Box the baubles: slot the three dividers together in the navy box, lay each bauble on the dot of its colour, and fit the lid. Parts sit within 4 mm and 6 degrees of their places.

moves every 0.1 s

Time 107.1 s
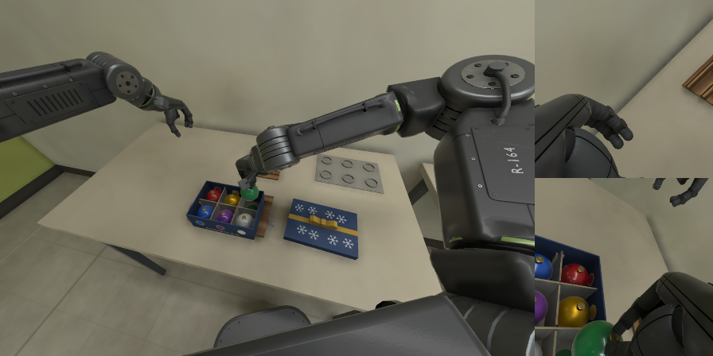C549 R488599327500600500435500576001t513528604i514548606m505537554r491535548l482535544e576533311 L437578364500600500471500404038t513486604i520436605m505436605r492466556l482467550e397533274

R498524500
R499532500
R500535500
R501534499e494520506
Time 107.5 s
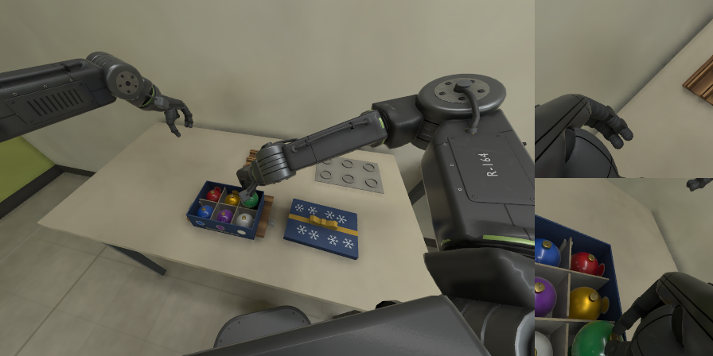C549 R487610327500600500435500576001t513528604i514548606m505537554r491535548l482535544e574539313 L437578364500600500471500404038t513486604i520436605m505436605r492466556l482467550e397533274

R501527498500500500500
R501520498
R500513499
R500507499
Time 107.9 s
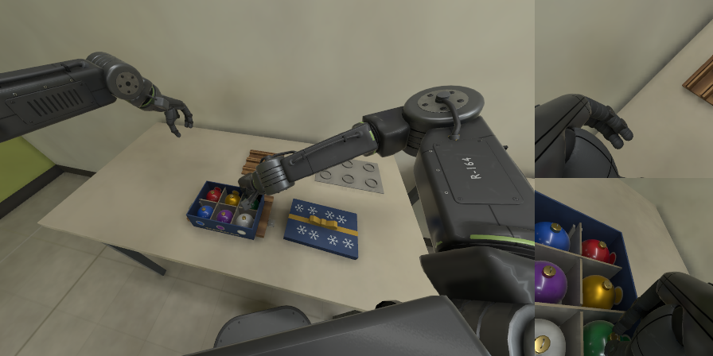C549 R487617327500600500435500576001t513528604i514548606m505537554r491535548l482535544e573544314 L437578364500600500471500404038t513486604i520436605m505436605r492466556l482467550e397533274

hold
hold
R501500499
hold
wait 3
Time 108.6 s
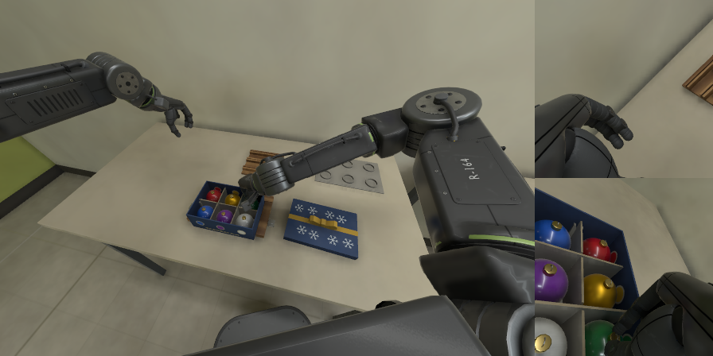C549 R487617327500600500435500576001t513528604i514548606m505537554r491535548l482535544e573544314 L437578364500600500471500404038t513486604i520436605m505436605r492466556l482467550e397533274

R502500500
hold
hold
hold
hold
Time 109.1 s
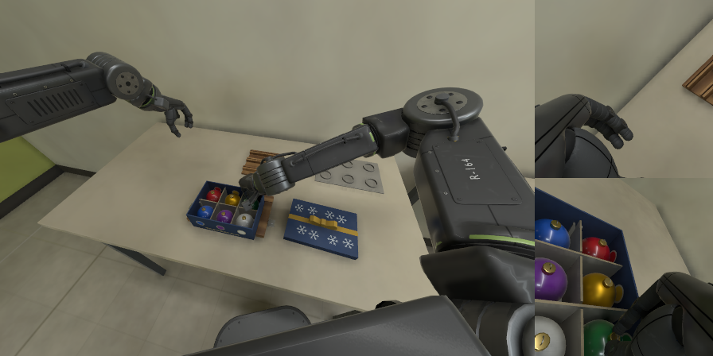C549 R488617327500600500435500576001t513528604i514548606m505537554r491535548l482535544e573544314 L437578364500600500471500404038t513486604i520436605m505436605r492466556l482467550e397533274

Rt501505499i501495498 L511502493
Rt500501500i500499500 L524506486499500499500
Rt500499500i500501500 L539510478499500498500
Rt500499500i500502500 L551513473499500497500
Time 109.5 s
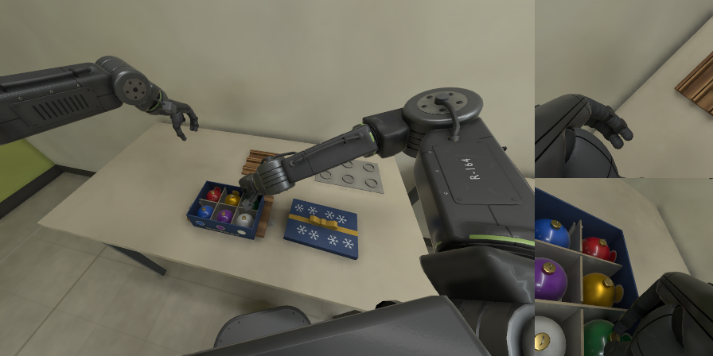C549 R488617327500600500435500576003t513527605i513549606m505537554r491535548l482535544e573544314 L444580360501600500471500404038t513486604i520436605m505436605r492466556l482467550e397533274

Rt500498500i500502500 L558515470499500497500e510494507
Rt500497500i499503500 L560515469499500496500e514493510
Rt500491500i499511499m500499502r500499502l500499502 L561516468e517493512
Rt500490500i499512499m500500504r500498503l500499503 L561516468499500496500e520496515
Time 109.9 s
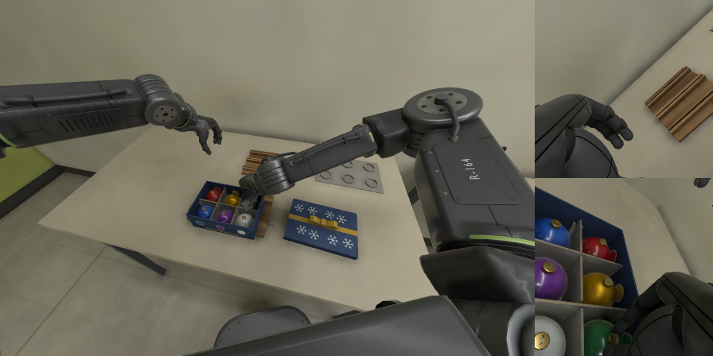C549 R488617327500600500435500576009t513523605i513553606m505537555r491535549l482534544e573544314 L463586350505600499471500404038t513486604i520436605m505436605r492466556l482467550e401530276

Rt500494499i500508499m500500503r501498503 L561516468499501496500e523498517
Rt500499500i500503500m500500502r501498503 L561516468498500496500e526500519
R500500499t500501500m500500504r500500502l500500501 L561516468498500496500e530501521
Rm500500504r500500502l500500501 L561516468e533503522
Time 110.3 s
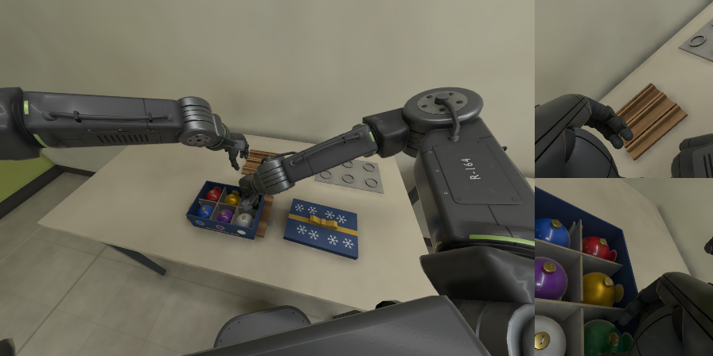C549 R488617327500600500435500576019t513518605i513561605m505536559r492533553l482533547e573544314 L484591340509600497471500404038t513486604i520436605m505436605r492466556l482467550e409529282

Rr500501503l501499503 L550513473499500497500e529504518
Rm500500502 L531508483
Ri500499500m500500501 L514505490
Lt513504502
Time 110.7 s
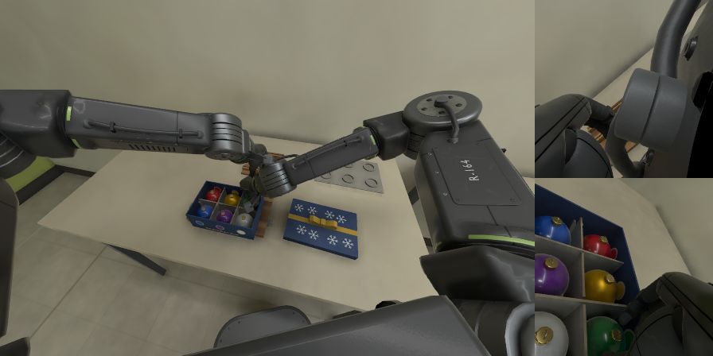C549 R488618327498600501435498576018t513518605i513561605m505536562r492534556l482533550e574546314 L496594334510599497471500404034t499482602i520436605m505436605r492466556l482467550e416530287

Lt516505503
Lt519506503
Lt521506503
Lt524507503
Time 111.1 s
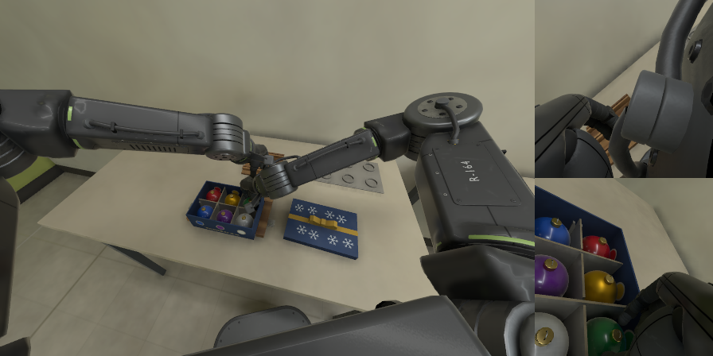C549 R488618327497600501435497576018t513518605i513561605m505536562r492534556l482533550e575546314 L497594334510599497471500404034t500482602i520436605m505436605r492466556l482467550e416530287

L498500500t527507502
L492495503t529508502
L482488508t528507501
L470482511501499501500t524505500
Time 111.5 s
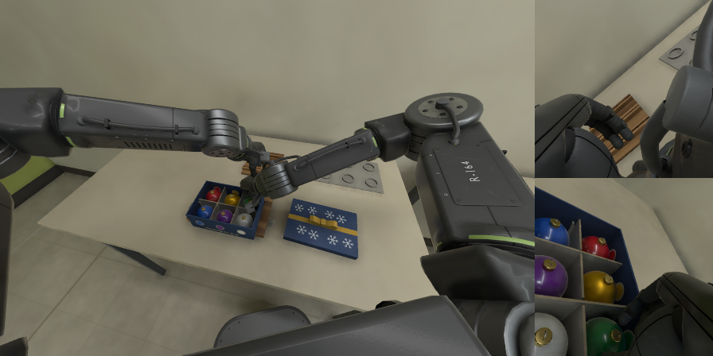C549 R488618327497600501435497576018t513518605i513561605m505536562r492534556l482533550e574546314 L494592335511599496471499404040t517488605i520436605m505436605r492466556l482467550e414529286

R498490499 L460477514502499503500t515502499
R499481499 L453473515502500505500t495498500e476489480
R504469502500498498500 L451473514502500505500t485496500e476490479
R512459507500495499500 L452474512502500505500t484497500e477492479
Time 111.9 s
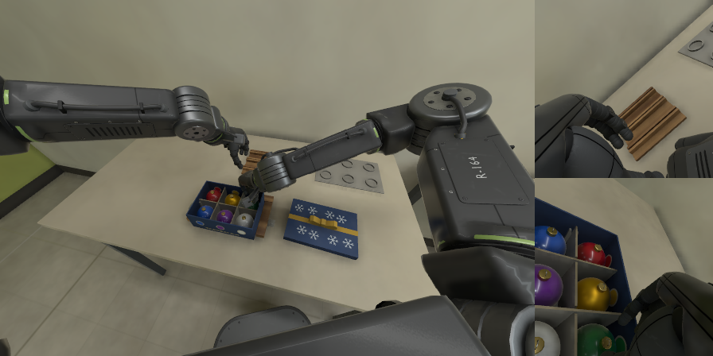C549 R488613327500600500435500576018t513518605i513561605m505536562r492534556l482533550e574541313 L480584340506600498471500404040t523488605i520436605m505436605r492466556l482467550e407526279

R523455514499492499500 L458478510502500505500t490498500
R535457521499488499500 L468483508502500504500
R543460526499485499500 L485490503
R547463528499484500500 L504500496
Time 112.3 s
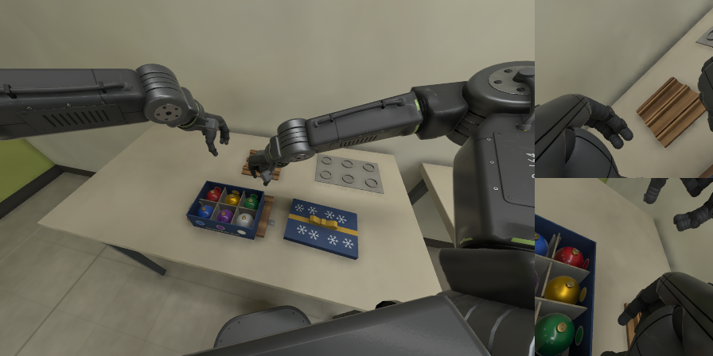C549 R498599334501600499426501567018t513518605i513561605m505536562r492534556l482533550e587533306 L468578343502600500471501404038t513486605i520436605m505436605r492466556l482467550e401525274

R548463529500483500500 L524508488499500499500
R548463529500483500500 L540515482499500498500
R548464528500483499500 L550519478499499496500e525499519
R547465527499483499500 L554521476499500496500e529500521
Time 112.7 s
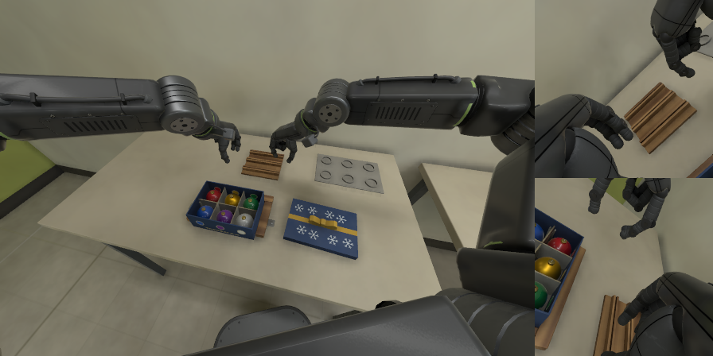C549 R514586344501600499415502552018t513518605i513561605m505536562r492534556l482533550e599533298 L479582338504600499471500404038t513486605i520436605m505436605r492466556l482467550e406525278

R542469524499485499500 L556521474499500495500e533502522
R533474518500487499500 L556521474498500495500e535505523
R522482512500491499500 L556522474498500495500
L555521474499500495500
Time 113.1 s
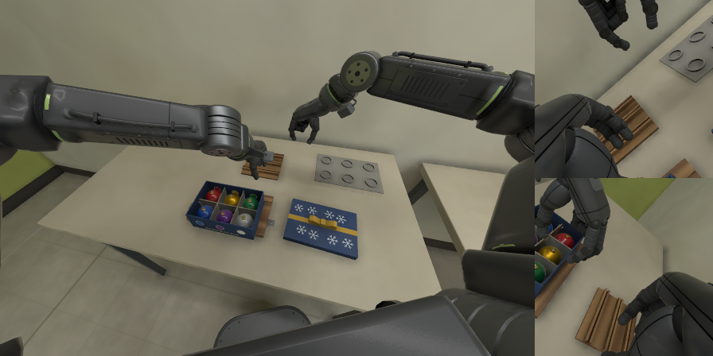C549 R526577351502600499408503538018t513518605i513561605m505536562r492534556l482533550e603535295 L498590330509600497471500404038t513486605i520436605m505436605r492466556l482467550e417526286

L555521474499500495500
L555521474499500496500e545515520
L555522474499500495500e547514517
L555521474499500495500
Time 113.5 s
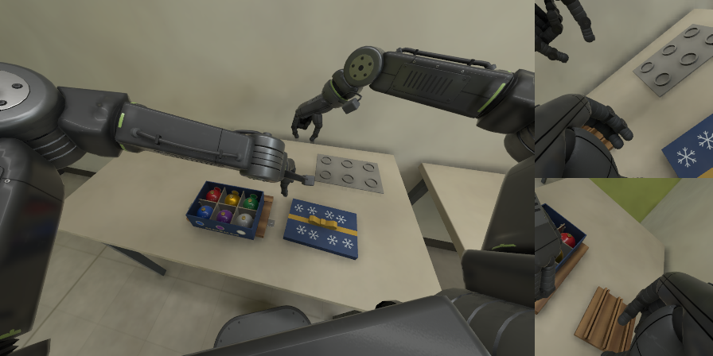C549 R527577352503600499407503537018t513518605i513561605m505536562r492534556l482533550e603535295 L517597322514599496472500404038t513486605i520436605m505436605r492466556l482467550e432530293

L555522475499500495500e546527514
L554524475498500494500e540548515
L549530478499500495500e533566513
Re498498501 L541538481499500496500e529576507
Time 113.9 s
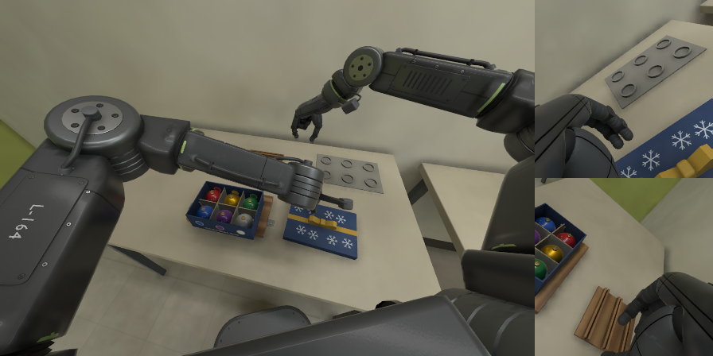C549 R527577352503600499407503537018t513518605i513561605m505536562r492534556l482533550e602535296 L535606314519598494472500404038t513486605i520436605m505436605r492466556l482467550e446544298

L529541486e523573501
L516538491e512561497
L506527495e504542496
L501515498e500524497
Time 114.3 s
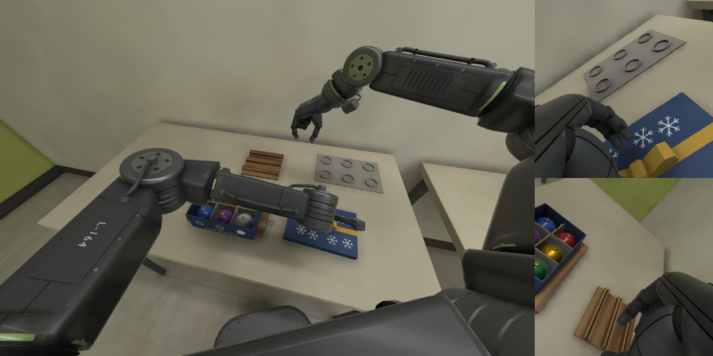C549 R527577352503600499407503537018t513518605i513561605m505536562r492534556l482533550e602534295 L543618311521598494471500404038t513486605i520436605m505436605r492466556l482467550e452564298

hold
hold
L499500499
hold
hold
